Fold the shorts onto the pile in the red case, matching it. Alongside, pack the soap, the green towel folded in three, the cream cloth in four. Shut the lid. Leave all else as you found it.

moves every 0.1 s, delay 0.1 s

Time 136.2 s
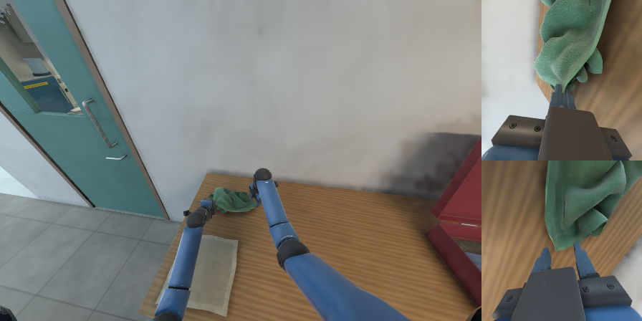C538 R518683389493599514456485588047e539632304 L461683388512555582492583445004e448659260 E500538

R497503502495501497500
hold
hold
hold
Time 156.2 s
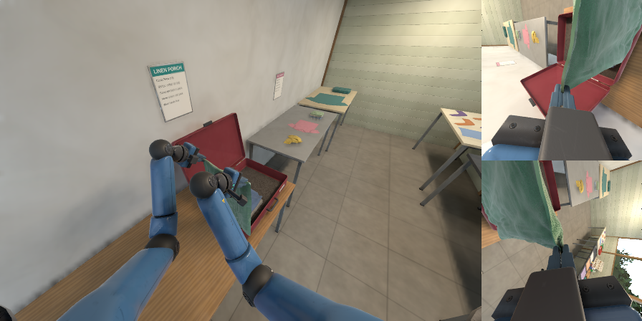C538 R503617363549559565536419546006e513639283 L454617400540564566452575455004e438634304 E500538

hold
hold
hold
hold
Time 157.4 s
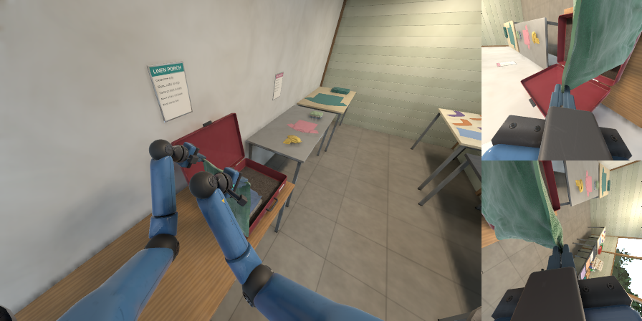C538 R503617363549558565536419546006e514639283 L455617400540564566452576455004e439634304 E500538

B505496500
B508495500
B510493500
B512492500
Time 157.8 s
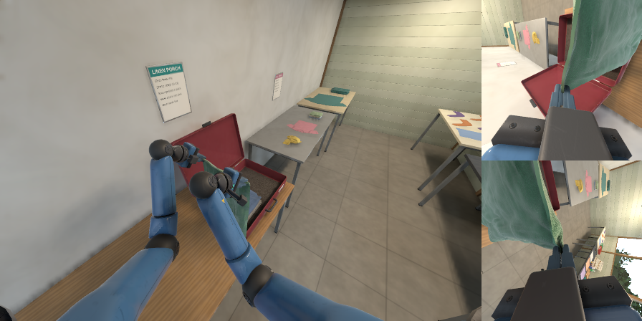C538 R503617363549558565536419546006e514639285 L455617401540564566452576456004e439634305 E500538

B514490500
B517489500
B519487501
B520486501
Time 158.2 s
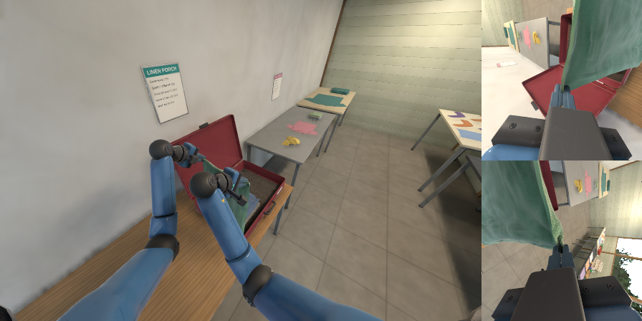C538 R503617363549558565535419546006e514639285 L455617401540564566452576455004e439634305 E500538

B521485500
B523484500
B526483500
B527482501
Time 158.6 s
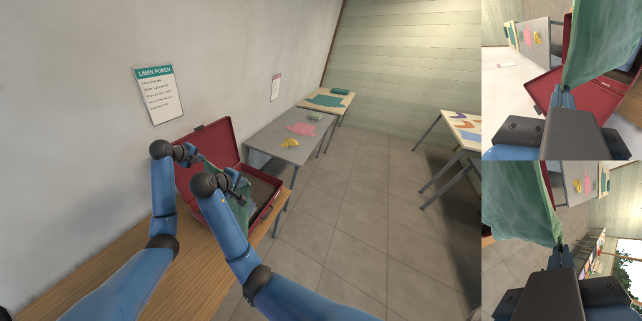C538 R503617363549558565536419546006e514639285 L455617401540564566452576455004e440634305 E500538

B528481501
B529479501
B531478500
B532478500
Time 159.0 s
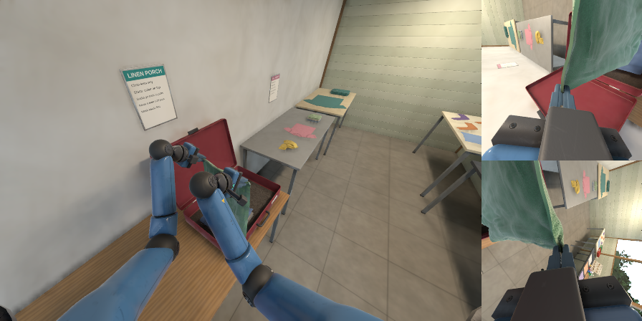C538 R503617363549558565535419546006e515639285 L455617400540564566452576455004e440634305 E500538

B533478500
B533478501
B534477501
B534476501
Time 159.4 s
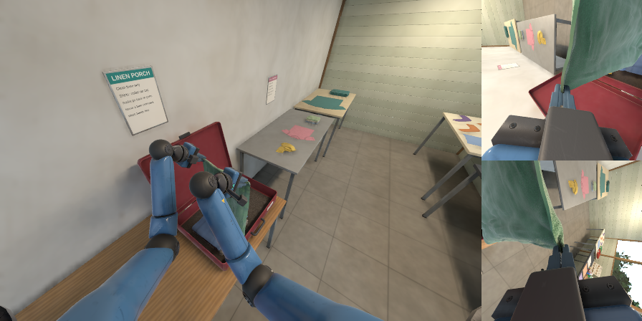C538 R503617363549558565536419546006e514639285 L454617400540564566452576455004e440634305 E500538

B534476500
B534476500
B535476500
B535477501
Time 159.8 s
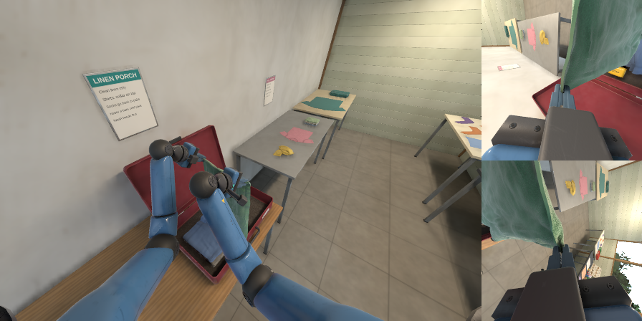C538 R503617363549558565536419546006e515639285 L455617400540564566452576455004e440634306 E500538

B534477501
B533477501
B533477500
B532478500
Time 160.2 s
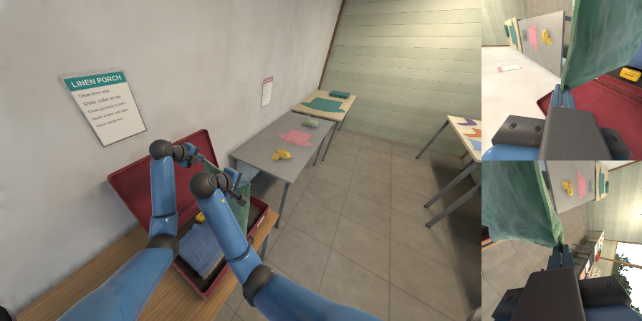C538 R503617363549558564536419546006e515639285 L455617400540564566452576455004e440634305 E500538

B531479501
B530479501
B529480500
B528481500
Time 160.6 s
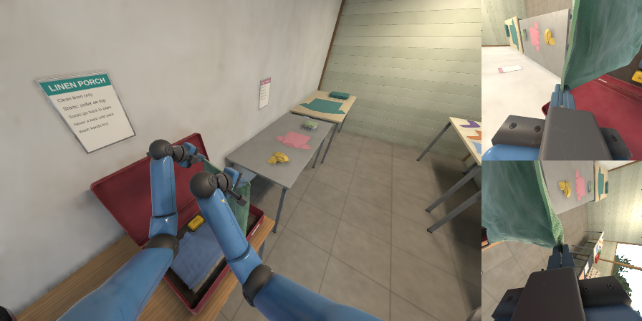C538 R503617363549558565536419546006e514639285 L454617400540564566452576455004e439634305 E500538

B526482501
B525483501
B523485500
B521486500
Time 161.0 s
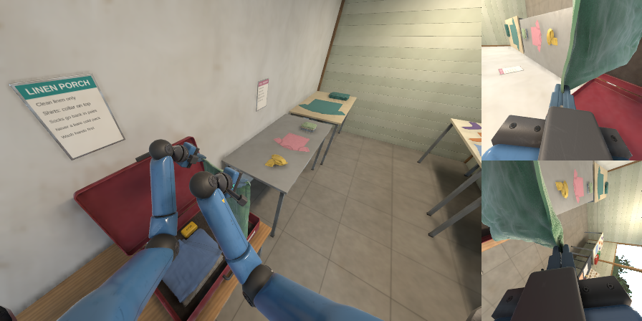C538 R503617363549558564536419546006e514639284 L454617400540564566452576455004e439634305 E500538

B519487500
B517488500
B515489500
B513490501
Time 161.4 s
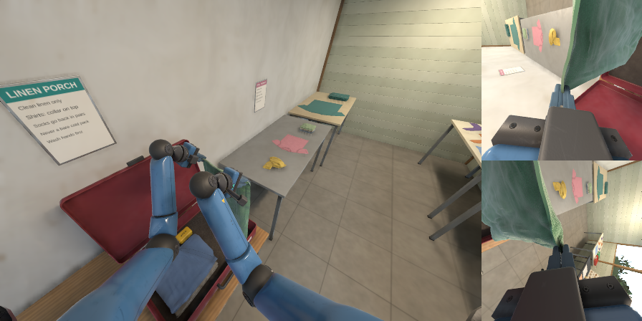C538 R503617363549558564536419546006e514639284 L454617400540564566452575455004e439634304 E500538

B511492501
B509494500
B507496500
B504497500
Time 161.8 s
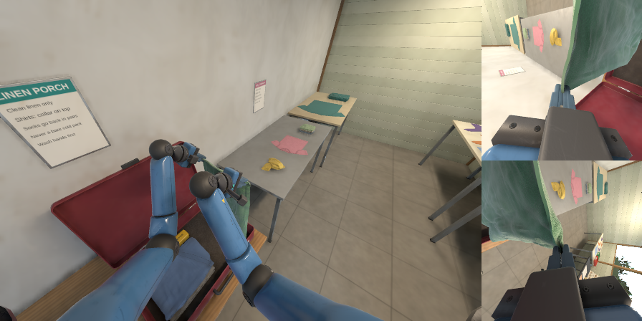C538 R503617363549558564536419546006e513639283 L454617400540564566452575455004e438634304 E500538

hold
hold
hold
hold
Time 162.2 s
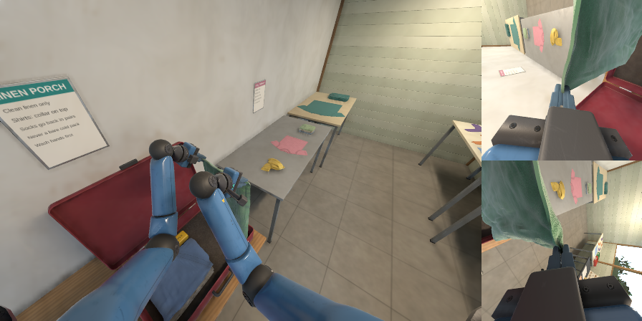C538 R503617363549558565536419546006e513639283 L455617400540564566452576455004e439634303 E500538

hold
hold
hold
hold
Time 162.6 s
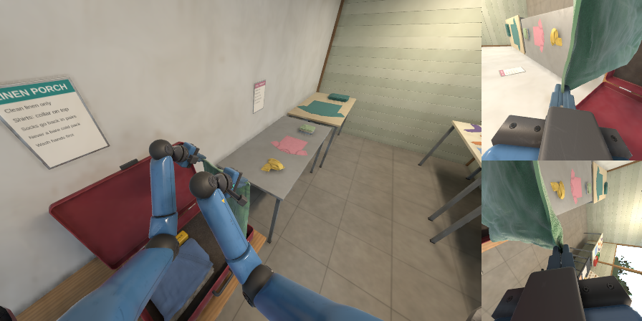C538 R503617363549558565536419546006e513639283 L455617400540564566452576455004e439634304 E500538

hold
hold
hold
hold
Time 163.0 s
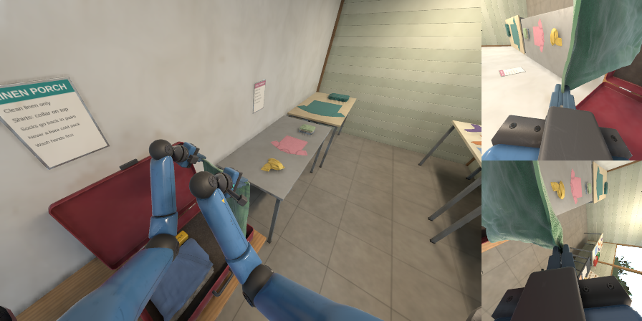C538 R503617363549558565536419546006e513639283 L455617400540564566452576455004e439634304 E500538

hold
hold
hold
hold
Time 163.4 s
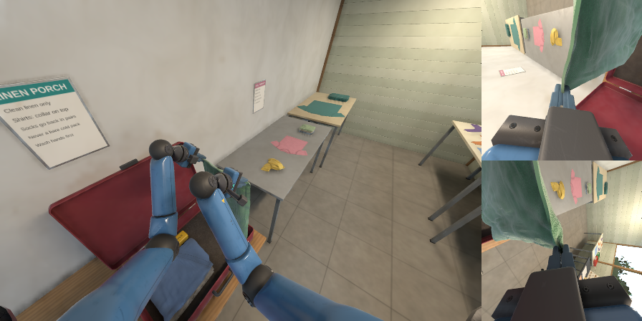C538 R503617363549558565536419546006e513639283 L455617400540564566452576455004e439634303 E500538

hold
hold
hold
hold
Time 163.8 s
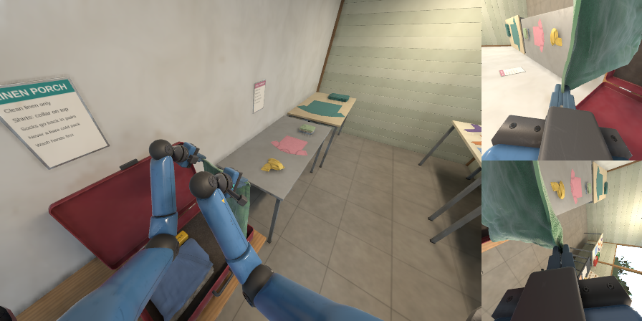C538 R503617363549558565536419546006e513639283 L455617400540564566452576455004e439634304 E500538

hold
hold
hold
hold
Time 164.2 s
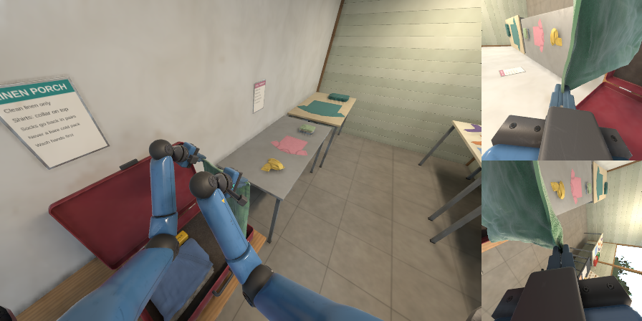C538 R503617363549558565536419546006e513639283 L455617400540564566452576455004e439634304 E500538

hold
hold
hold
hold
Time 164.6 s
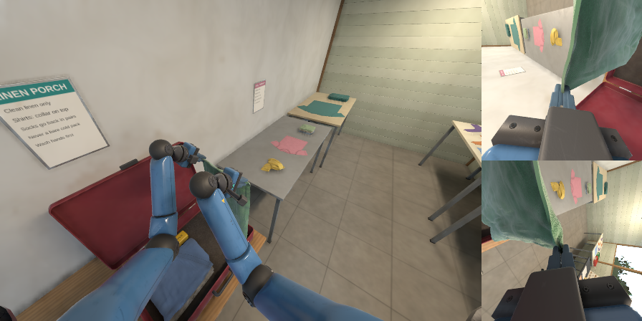C538 R503617363549558565536419546006e513639283 L455617400540564566452576455004e439634304 E500538

R497503507498500502500 L496504506
R495506515497499503500 L493508512501499500500
R497508516497499503500 L494510513
R499509512497500503500 L497512511500499500500
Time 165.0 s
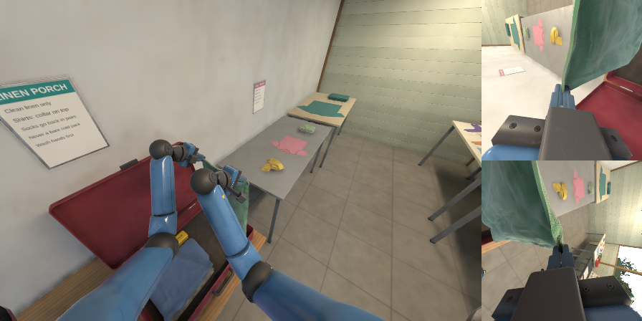C538 R502618367547562563537421549006e513636287 L453619404539564566453576455004e438633304 E500538

R501511507497500502500 L500513507500499501500
R503514504 L503515504
R504517502499500501500 L504517502499500501500
R504519502 L504518502499500501500
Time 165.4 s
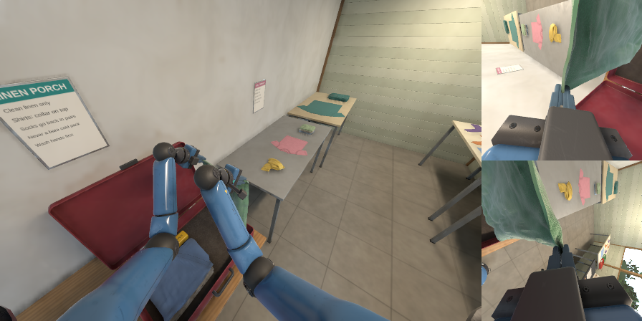C538 R502624370546565561539424552006e515637287 L453625407538564566453575454004e439634303 E500538

R503520502499500502500 L504519502499500501500
R503521502 L503521503499500501500
R503522503498500501500 L503521503499500501500
R504521502498500501500 L504521502498500502500
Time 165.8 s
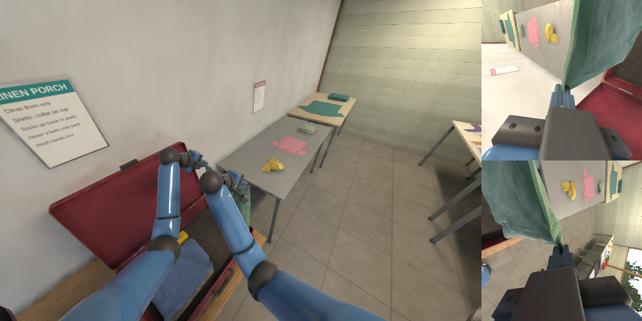C538 R504632371545567560540425553006e518640285 L454633408537566565452574453004e440636301 E500538

R504521501498500502500 L504521501498499502500
R504521500498500503500 L504521500498499502500
R502520499498500502500 L502520498498500502500
R499518496498500501500 L499517496498500502500
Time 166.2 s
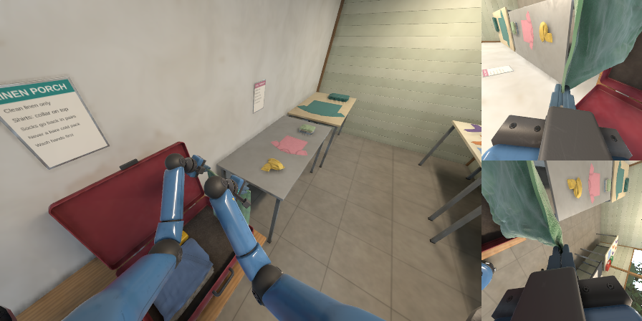C538 R505641372543570558542428555006e521643284 L456642409535569563451571450004e442638300 E500538

R494515491498500501500 L494516491
R489514486498500502500 L489514486499500501500
R487511483 L487511483498500502500
R487508482498500501500 L487508482497500502500
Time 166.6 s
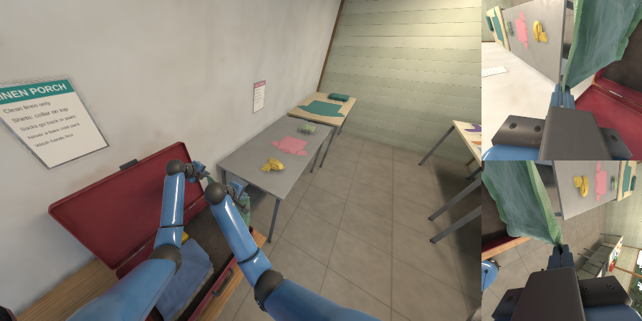C538 R502648368542572556543431557006e521645280 L453649404534571562449569448004e440641295 E500538

R487507482498500502500 L487506482498500502500
R487506482497500502500 L488507483498500502500
R488507483497500502500 L488507483497499502500
R488508484497500502500 L488508484497499502500
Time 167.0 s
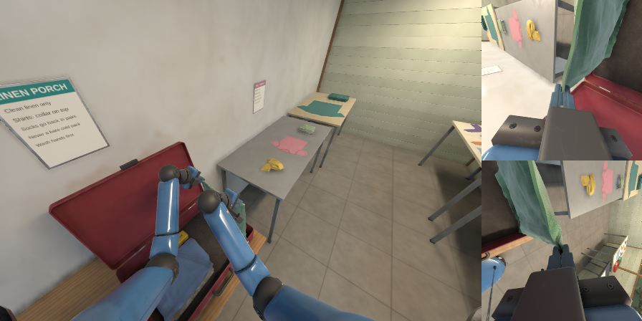C538 R496651360540575553545433560006e520646277 L447652397531574560448566446004e439645290 E500538

R488510485497500503500 L488510485497500503500
R488511485496500503500 L488512485496500503500
R490513486496500503500 L489513486496499503500
R491515487496500503500 L490515486496499503500
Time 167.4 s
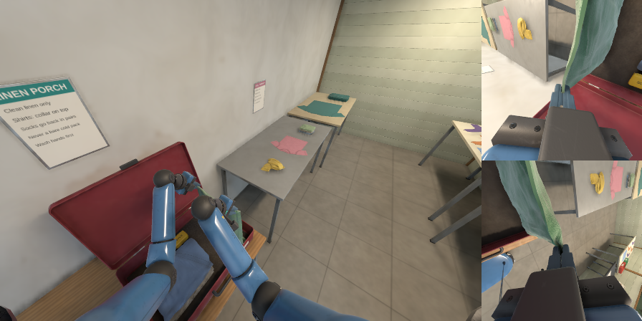C538 R491655353537579550547438563006e520647274 L442656390528578556446562442004e438647286 E500538

R491516487496500503500 L491516487496500503500
R491516487496500503500 L491516488496500503500
R491515488496500503500 L491515488496499503500
R491515488496500503500 L491514488496499503500
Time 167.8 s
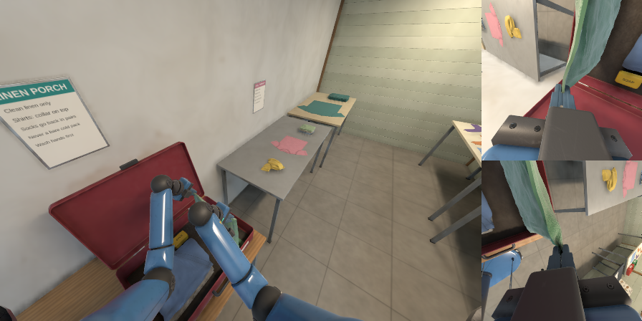C538 R487662348534583545550444566006e520648272 L438663385525582552444556439004e438650283 E500538

R491515488496500503500 L492515488496499503500
R492515489496500503500 L492516489495499504500
R493514490496500504500 L493515490496499504500
R493515490496500504500 L493515490496500503500
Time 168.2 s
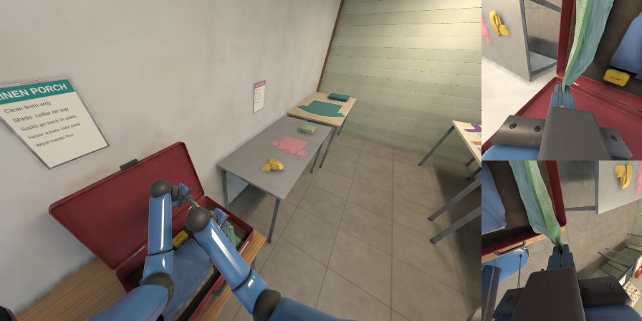C538 R484668343530587540552450569006e521649270 L434669380520586547443549435004e438651280 E500538

R493515490496500503500 L493515490496500503500
R493515491496500503500 L493515491496499503500
R493515491496500503500 L493515491496499503500
R493514491497500503500 L493514491496499503500
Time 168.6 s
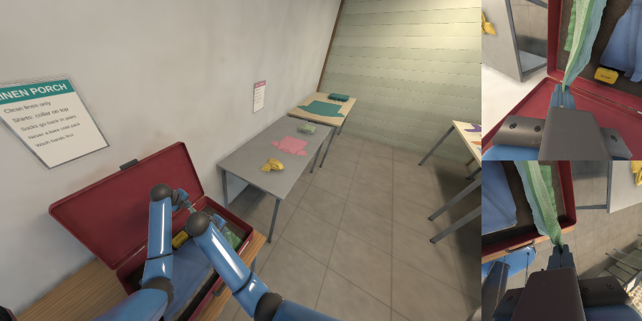C538 R481674339526590535554456572006e521650269 L431675376516589543441543432004e438652277 E500538

R496509494498500502500 L496509494
hold
hold
hold
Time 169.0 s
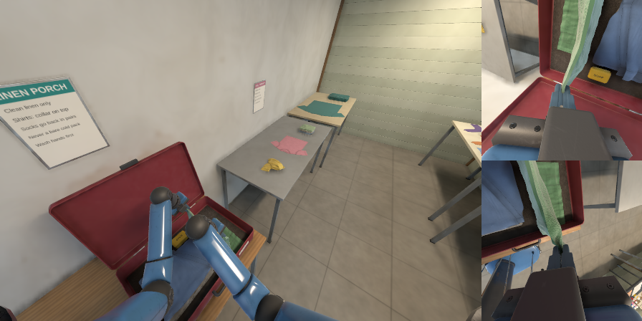C538 R479677337524591533555459573006e522650268 L430678374514590540441540430004e438653277 E500538

hold
hold
R500500500
hold
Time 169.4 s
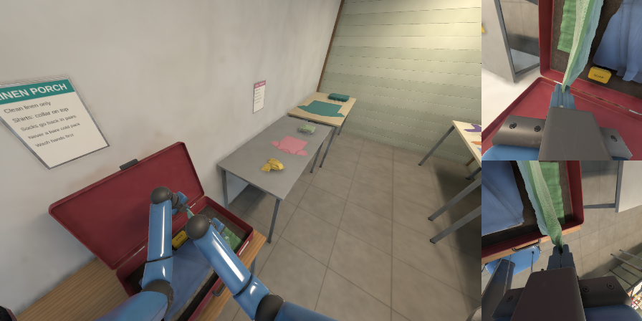C538 R479677337524591533555459573006e522650268 L430678374514590540441540430004e438653277 E500538

R500500500
hold
hold
hold
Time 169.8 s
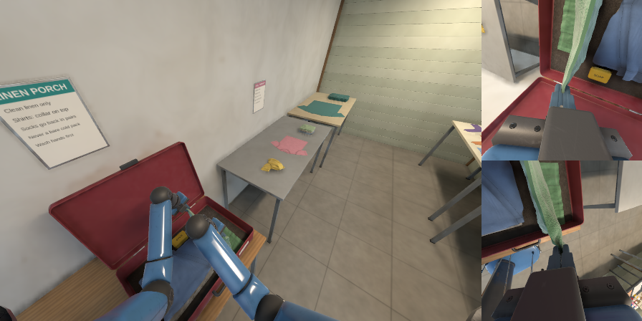C538 R479677337524591533555459573006e522650268 L430678374514590540441540430004e438653277 E500538

hold
hold
hold
hold
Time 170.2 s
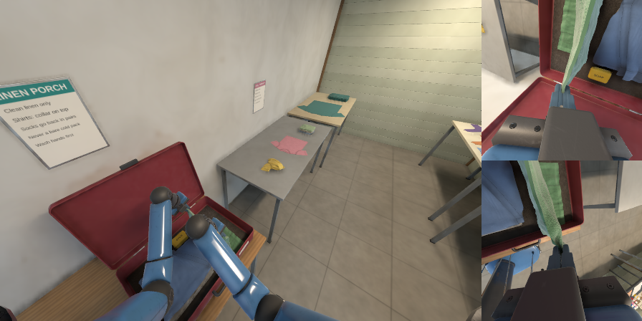C538 R479677337524591533555459573006e522650268 L430678374514590540441540430004e438653277 E500538

hold
hold
hold
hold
